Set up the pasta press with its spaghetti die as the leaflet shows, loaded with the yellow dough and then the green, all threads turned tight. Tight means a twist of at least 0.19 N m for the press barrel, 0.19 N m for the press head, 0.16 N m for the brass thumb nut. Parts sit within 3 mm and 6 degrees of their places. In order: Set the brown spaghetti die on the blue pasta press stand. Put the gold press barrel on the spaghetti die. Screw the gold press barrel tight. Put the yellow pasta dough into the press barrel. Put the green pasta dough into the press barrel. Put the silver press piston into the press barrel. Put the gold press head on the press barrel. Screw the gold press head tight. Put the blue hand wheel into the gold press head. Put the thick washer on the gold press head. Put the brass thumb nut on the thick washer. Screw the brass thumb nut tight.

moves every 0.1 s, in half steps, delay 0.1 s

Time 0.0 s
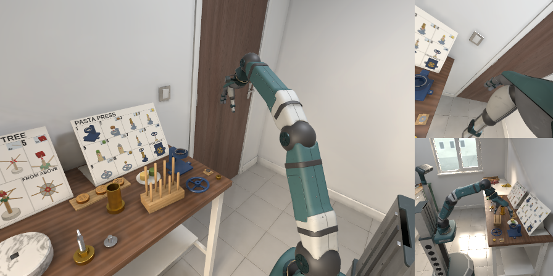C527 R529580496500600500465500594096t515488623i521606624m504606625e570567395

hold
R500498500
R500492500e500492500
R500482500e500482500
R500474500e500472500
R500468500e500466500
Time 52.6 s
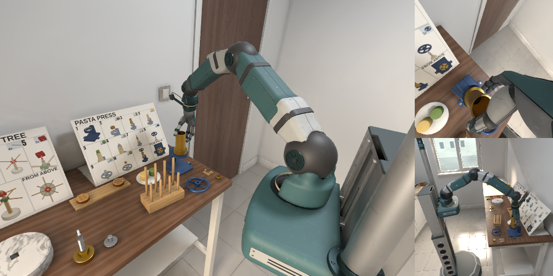C527 R477620488468580449543560567075t515501624i524592625m507592625e526520426

R488500503500394500500
R488500501500392502500
R489500496500390502500
R489500494500388500500
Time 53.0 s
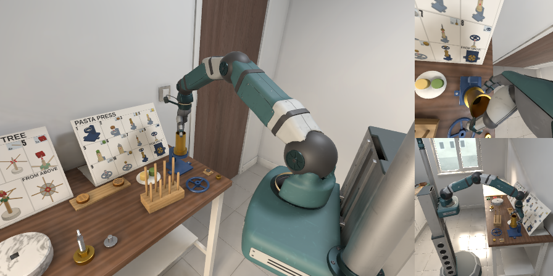C527 R476620488513580441482560578075t515501624i524592625m507592625e523527428

R489500494500388500500
R492500492500390500500
R494500489500390500500
R497500486500390500500
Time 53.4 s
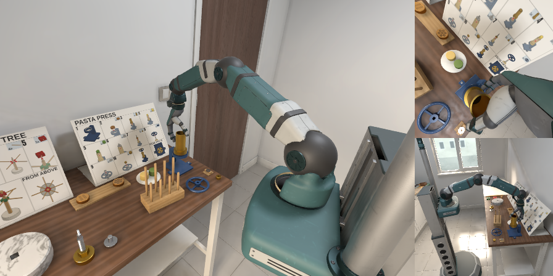C527 R476620488552580469431560541075t515501624i524592625m507592625e519531428

R499500488500388500500
R499498488500390500500
R502498489500390500500
R506500489500392500500
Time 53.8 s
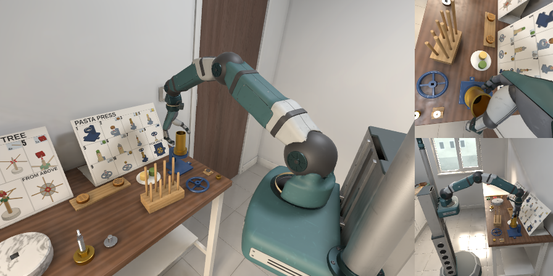C527 R476620487558580516423560479075t515501624i524592625m507592625e517528424

R508500490500392500500
R508500492500394500500
R511500494500394498500
R511500495500398498500
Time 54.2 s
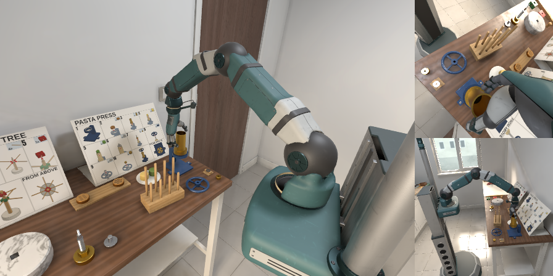C527 R476621487529580553461560431075t515501624i524592625m507592625e518520420

R510498498500406500500
R506498501500438500500
hold
R500500500
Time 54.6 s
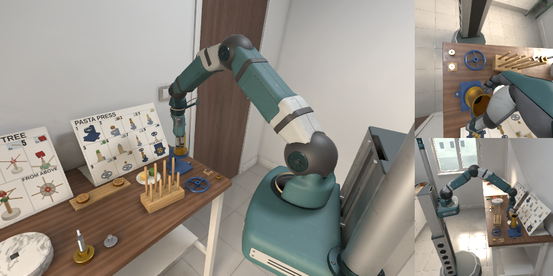C527 R477620487497580560503561420075t515501624i524592625m507592625e521515418

hold
Rt500505500i500495500m500495500
hold
R500500500500502500500i500495500m500495500
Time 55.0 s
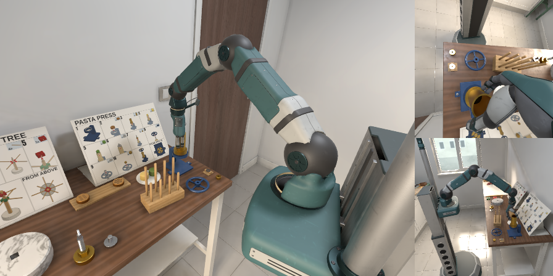C527 R477620487497580560503560420070t515504624i524589625m507590625e521515418

R500500500500504500500t500504500i500495500m500495500
R498500500500506500500t500504500i500495500m500495500
R498500500500514500500t500504500i500495500m500495500
R496500501500526500500i500499500m500499500
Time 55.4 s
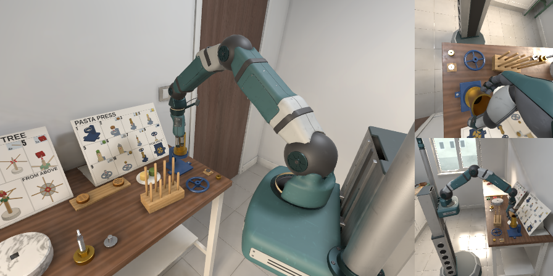C527 R477620486500580560500560420062t515508624i524584625m507585625e520516418

R492500502500558500500t501510500i499496500m499496499
R491500504500590500500t501517499i499493500m499492499
R489502506500606500500t502518498i499491499m499490498
R490502508500610500500t502519498i499490499m500489498
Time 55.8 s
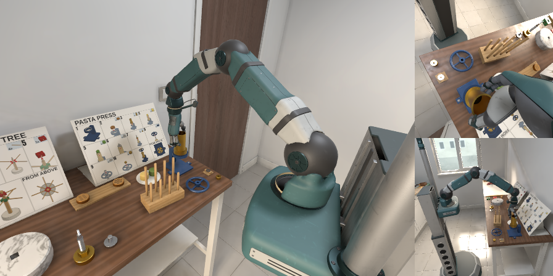C527 R476620487528580553463560429059t515510625i524583626m506585625e519519420

R490502512502614500500t501518498m500488498
R493502514502616502500
R497502515502616502500
R499502515500616500500
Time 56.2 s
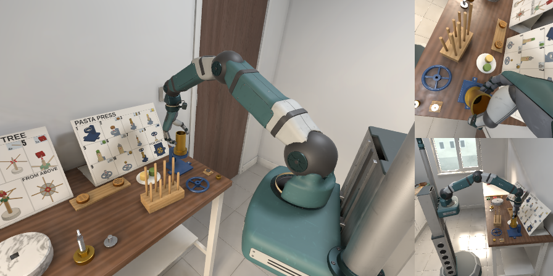C527 R476620487558580515423560480059t516510624i524583625m507585625e517527424

R501502516500618500500
R505500515500618500500
R507500515500618500500
R511500512500618500500
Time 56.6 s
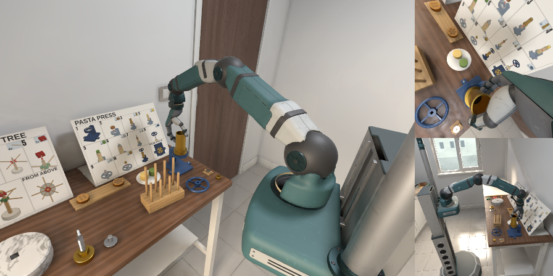C527 R476620488550580466434560545059t516509624i524582625m507584625e519531427

R512500510500618500500
R514500507500616500500
R515500505498616500500
R515500501498616500500
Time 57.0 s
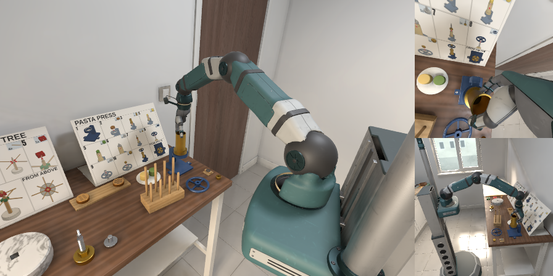C527 R476620488507580441490559580058t516509624i524581625m507583625e523527428

R514500499498614500500
R514500497498612498500
R513500493498610498500
R510500492498610498500
